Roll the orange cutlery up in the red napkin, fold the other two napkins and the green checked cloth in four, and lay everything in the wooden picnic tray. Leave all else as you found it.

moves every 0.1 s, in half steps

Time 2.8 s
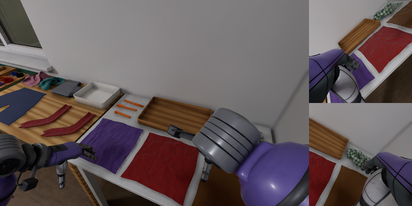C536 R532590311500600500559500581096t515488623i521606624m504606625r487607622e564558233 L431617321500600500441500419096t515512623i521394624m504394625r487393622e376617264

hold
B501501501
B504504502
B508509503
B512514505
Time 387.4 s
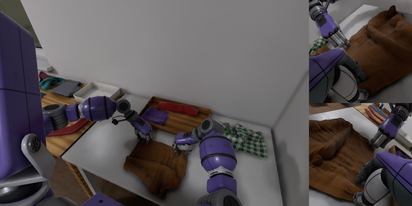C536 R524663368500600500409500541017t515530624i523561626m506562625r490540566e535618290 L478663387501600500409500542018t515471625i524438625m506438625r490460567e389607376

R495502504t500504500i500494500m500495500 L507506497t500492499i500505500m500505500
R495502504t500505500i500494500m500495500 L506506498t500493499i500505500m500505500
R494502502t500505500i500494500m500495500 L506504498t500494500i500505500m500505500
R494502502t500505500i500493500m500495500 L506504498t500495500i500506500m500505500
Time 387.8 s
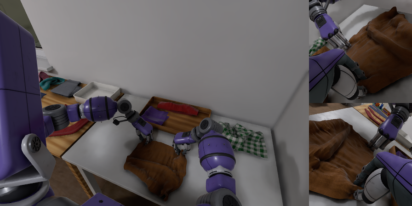C536 R523663369499600500409500541007t515534624i524555626m506556626r490540566e535618290 L479663387501600500409501542006t515465624i524444626m506444625r490460567e390607375

Rt500505500i500493499m500495500 L504504498t500495500i500506500m500505500
R499502503t500505500i500494499m500495500 L503506497t500493499i500506499m500505499
R499504503t500506500m500494500 Lt500492499i500506498m500506499
Rt500504499i499498499m500498499 Lt501494499i499503499m500502499r500500499
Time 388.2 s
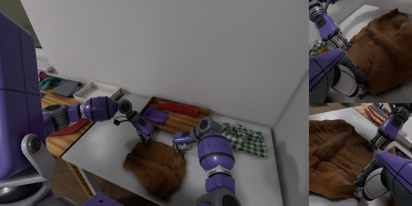C536 R523663369499600500409500541000t515537625i525550626m506551626r490540566e535618291 L480663386501600500409501541000t514463625i525449626m506448626r490460567e390607375

Rt501512496i498494498m500495497r500500498 L500506500t502487496i498506498m500505497r500500498
Rt502520492i497490496m499491494r500500497 Lt502480492i496509496m499509495r500500497
R500504500t502524490i496488495m499489494r500500497 Lt503475490i496512495m499512494r500500497
Rr500500497 Lr500500497
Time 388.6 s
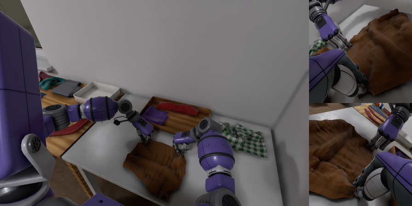C536 R523663369499600500409500541000t515538625i525548625m507550626r490541564e535618291 L480663386501600500409501542000t514462625i524450626m507448626r490460564e390607375

Rr500500497 Lr500500497
Rr500500497 Lm497511494r500500497
Rr500500497 Lr500500497
Rr500500497 Lr500499497
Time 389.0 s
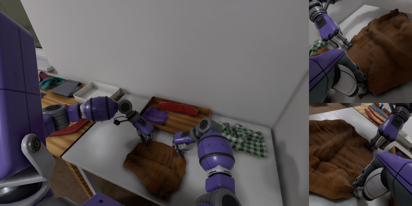C536 R523663369499600500409500541000t516538625i525548625m509550626r490541560e535618291 L480663386501600500409501542000t514462625i525451625m506448626r490460560e390607375

R500502500 L500504500r500499497
R500500500r500501498 L500502500
R501496502501500502500 L500498500r500499498
R501490502r500501499 L500492500499500498500
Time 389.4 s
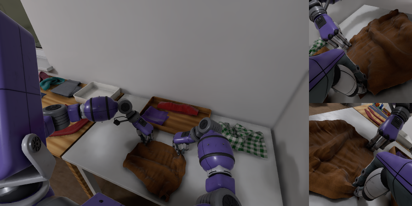C536 R523663369499600500409499541000t516538625i525548625m509550626r490541557e535618291 L480663386501600500409501542000t514462625i525451625m506448626r490458557e390607375

R500484500502500504500r500501499 L500486500498500496500r500499499
R501482497 L498480501498500496500r500499500
R501478497503500503500r499501499 L497476499498500496500
R500474496504500505500 L497474497498500494500
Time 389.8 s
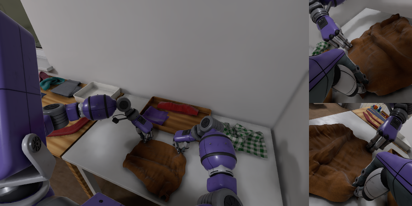C536 R523659369497600502409496541000t516538625i525548625m509550626r490543556e536617290 L480659386503600499409504541000t513461625i525452625m505448626r490457556e389606376

R500470494502502506500e511488489 L497472497498500494500
R499468492501500508500 L495468498495500493500
R501466491503500507500 L494464496495500493500
R500468489503500507500 L494466496497500493500
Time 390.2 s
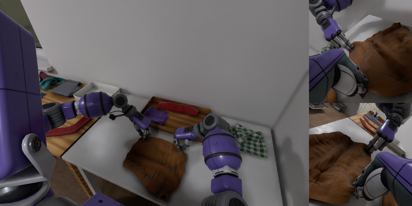C536 R522652367492600504409491541000t516538625i525548625m509550626r489543556e538615288 L479652385508600496409509541000t513461625i525452625m505448626r490457556e385605376

R498472490503500507500 L496470495497500493500e484488502
R500478494502500506500 L497478497498500494500
R500484496502500504500 L497484497
R501490497 L499490498499500498500
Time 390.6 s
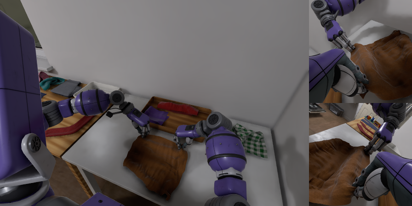C536 R522647366488599506410487541000t516538625i525548625m509550626r489543556e539614286 L478647384512599495410513541000t513461625i525452625m505448626r490457556e383603377

L500496500
hold
R500500500
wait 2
R500494500503500501500 L499496498
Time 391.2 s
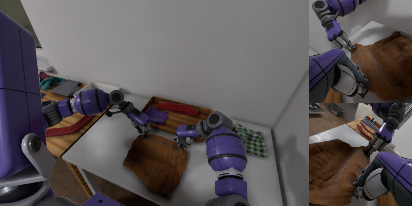C536 R522647365488599506410486541000t516538625i525548625m509550626r489543556e539614285 L479646384513599495410514541000t513461625i525452625m505448626r490457556e382603377

R499488498504500500500 L499488498503500497500
R498478496506502500500 L497476499507500495500
R498468494510502498500 L497466497508498492500
R499456492514502498500 L498456494511498491500
